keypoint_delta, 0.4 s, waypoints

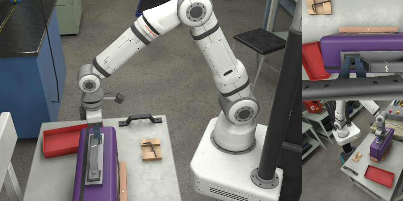R -195 817 939, 0 100 0, 16 0 -99, 13. Base. Camera 1793, -1 59 81, 100 2 0

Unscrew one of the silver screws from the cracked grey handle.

R500500500502499486498499512 B500500500
